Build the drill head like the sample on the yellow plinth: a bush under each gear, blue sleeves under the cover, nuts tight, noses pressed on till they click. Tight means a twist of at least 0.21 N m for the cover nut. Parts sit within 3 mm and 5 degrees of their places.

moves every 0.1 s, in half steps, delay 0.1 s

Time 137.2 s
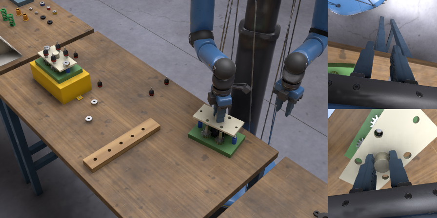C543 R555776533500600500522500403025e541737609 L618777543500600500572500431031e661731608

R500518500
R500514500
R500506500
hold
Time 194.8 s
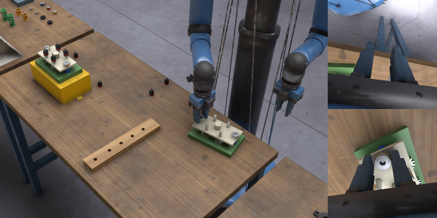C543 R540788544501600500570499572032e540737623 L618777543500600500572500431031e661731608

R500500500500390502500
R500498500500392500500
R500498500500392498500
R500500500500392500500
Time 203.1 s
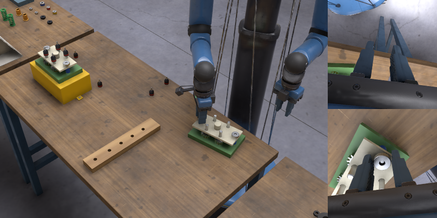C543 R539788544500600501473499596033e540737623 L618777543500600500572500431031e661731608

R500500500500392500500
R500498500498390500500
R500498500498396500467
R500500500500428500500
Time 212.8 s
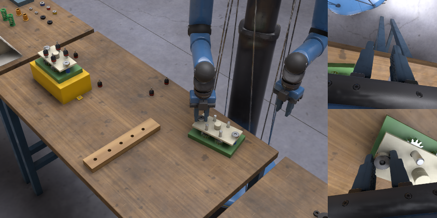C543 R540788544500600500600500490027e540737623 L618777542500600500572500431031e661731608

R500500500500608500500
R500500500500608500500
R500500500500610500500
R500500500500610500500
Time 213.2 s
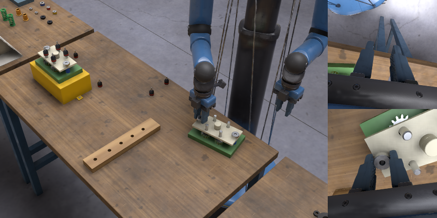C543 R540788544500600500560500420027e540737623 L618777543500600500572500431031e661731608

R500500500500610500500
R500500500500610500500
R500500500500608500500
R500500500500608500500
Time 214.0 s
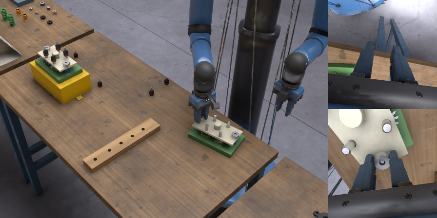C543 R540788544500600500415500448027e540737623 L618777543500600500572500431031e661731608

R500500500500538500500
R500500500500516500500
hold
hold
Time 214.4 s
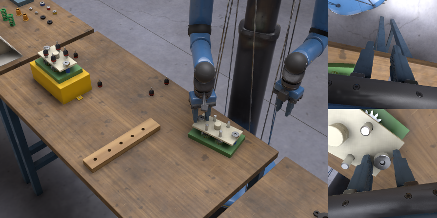C543 R540788544500600500402500482037e540737623 L618777543500600500572500431031e661731608

hold
hold
hold
R500500500500456500500
R500500500500412500500
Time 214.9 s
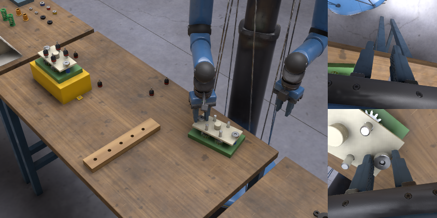C543 R540788544500600500403500478033e540737623 L618777543500600500572500431031e661731608

R500500500500396500500
R500498500500394500500
R500498500500394500500
R500500500500394500500
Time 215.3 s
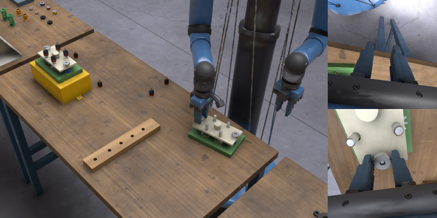C543 R540788544500600500447500415033e540737623 L618777543500600500572500431031e661731608

R500500500500394500500
R500500500500396500500
R500500500500394500500
R500500500500394500500
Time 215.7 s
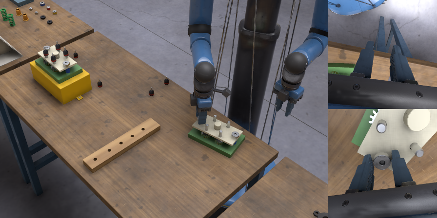C543 R540788544500600500524500403033e540737624 L618777543500600500572500431031e661731608

R500500500500394500500
R500500500500394500500
R500498502500396500500
R500498502500396500500
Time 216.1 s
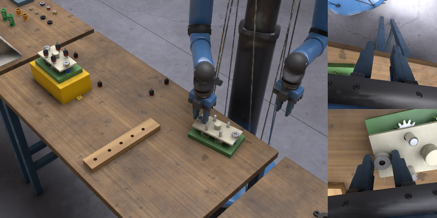C543 R540788544500600500587500450033e540737624 L618777543500600500572500431031e661731608

R500500500500394500500
R500500500500394500500
R500500500500394500500
R500500500500394500500
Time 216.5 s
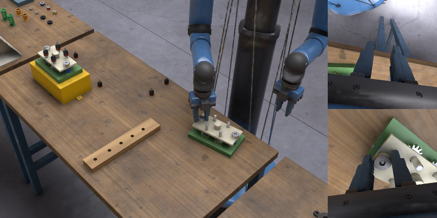C543 R540788544500600500593500537033e540737624 L618777543500600500572500431031e661731608

R500500500500394500500
R500498500500396500500
R500498500500396500500
R500500500500394500500
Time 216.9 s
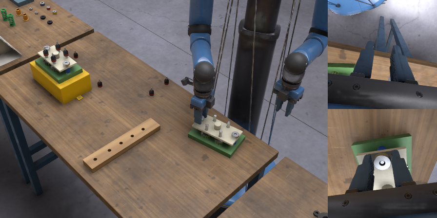C543 R540788544500600500547500588033e540737623 L618777543500600500572500431031e661731608

R500500500500394500500
R500500500500400500467
R500500500498430500500
R500500500498462500500
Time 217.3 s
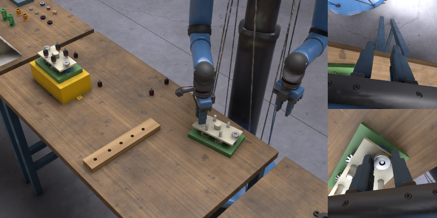C543 R540788544500600501474500596033e540737623 L618777543500600500572500431031e661731608

R500500500500484500500
hold
hold
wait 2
R500500500500544500500
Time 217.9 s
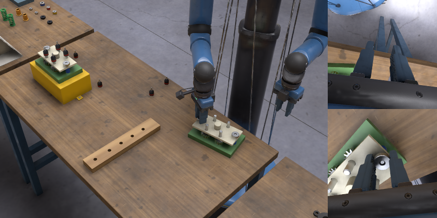C543 R540788544500600500463500593026e540737623 L618777543500600500572500431031e661731608

R500500500500588500500
R500500500500604500500
R500500500502604500500
R500500500502604500500
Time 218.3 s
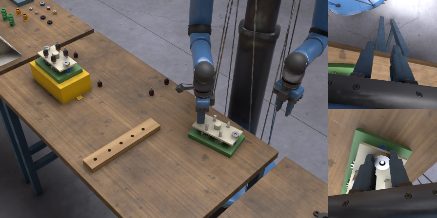C543 R540788544500600500515500599026e540737624 L618777543500600500572500431031e661731608

R500500500500604500500
R500500500500604500500
R500500500500604500500
R500500500500604500500
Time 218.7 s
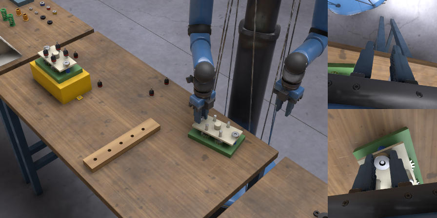C543 R540789544500600500581500559026e540737624 L618777543500600500572500431031e661731608

R500500500500606500500
R500500500500606500500
R500500500500604500500
R500500500500604500500
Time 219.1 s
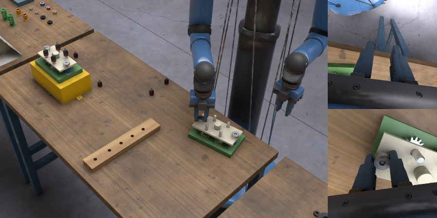C543 R540789544500600500599500483026e540737624 L618777543500600500572500431031e661731608

R500500500500604500500
R500500500500604500500
R500500500500606498500
R500500500500606500500
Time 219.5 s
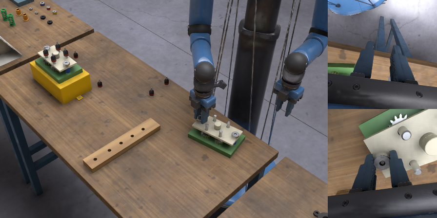C543 R540789544500600500557500418026e540737624 L618777543500600500572500431031e661731608

R500500500500604500500
R500500500500604500500
R500500500500604500500
R500500500500604500500
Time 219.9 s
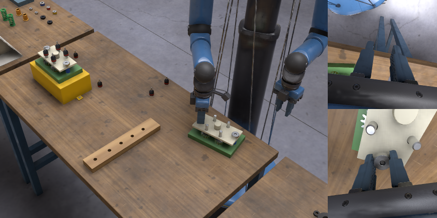C543 R540789544500600500471500404026e540737624 L618777543500600500572500431031e661731608

R500500500500602500500
R500500500500584500500
R500500502500562500500
R500498502500540500500
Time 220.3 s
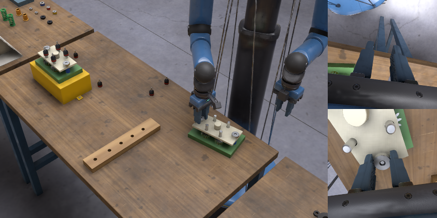C543 R540789544500600500421500438027e540737624 L618777543500600500572500431031e661731608

R500498500500524500500
hold
hold
hold
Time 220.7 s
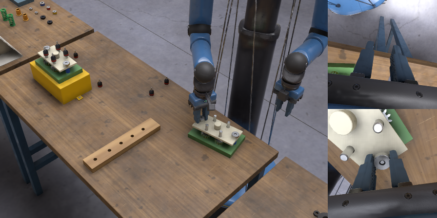C543 R540789544500600500411500455026e540737624 L618777543500600500572500431031e661731608

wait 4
R500498498500510500500
R500498498500518500500
R500498500500520500500
R500498500500518500500
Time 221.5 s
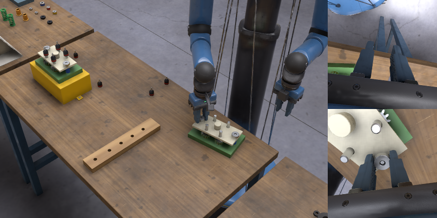C543 R540789544500600500408500461026e540737623 L618777543500600500572500431031e661731608

R500498500500512500500
hold
hold
R500498500500504500510
R500498500500504500508
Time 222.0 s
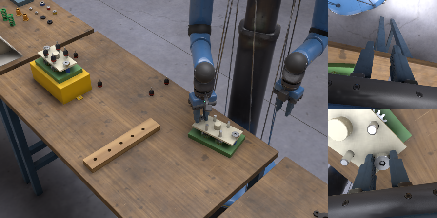C543 R540789544500600500405500468026e540737623 L618777543500600500572500431031e661731608

hold
hold
hold
hold
R500490502500500500500
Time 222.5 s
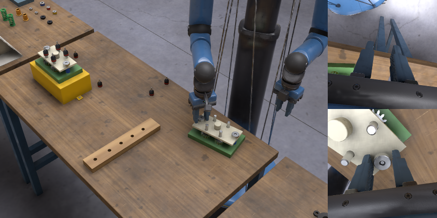C543 R540788544500600500405500469034e540737623 L618777543500600500572500431031e661731608

R498472502
R490462503500494500496
R477462504500486500500
R465474506500480500500
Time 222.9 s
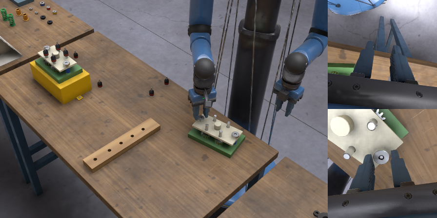C543 R539783544500600500406500467030e540737623 L618777543500600500572500431031e661731608

R453490509500474500500
R447508510500470500500
R447522510500470500500
R455526509500474502500
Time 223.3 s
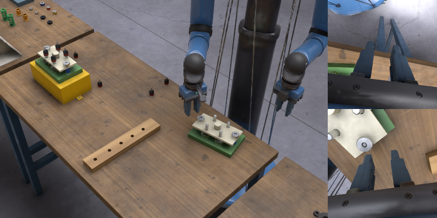C543 R529781546501600500414500450030e542737623 L618777543500600500572500431031e661731608

R467522506500482502500
R481516504500490502500
hold
hold
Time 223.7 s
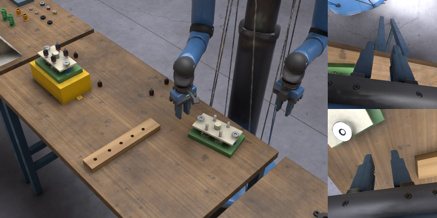C543 R521786547500600500422500438030e543737624 L618777543500600500572500431031e661731608

R500498500500500500500
hold
hold
B498499498
B494493490
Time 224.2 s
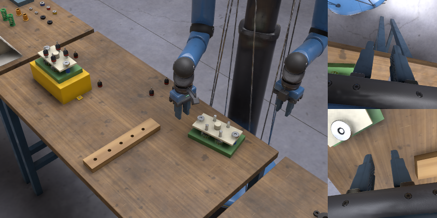C543 R521786548500600500422500438030e543737624 L618777543500600500572500431031e661731608

B487484479
B481476468
B476471461
B473469458
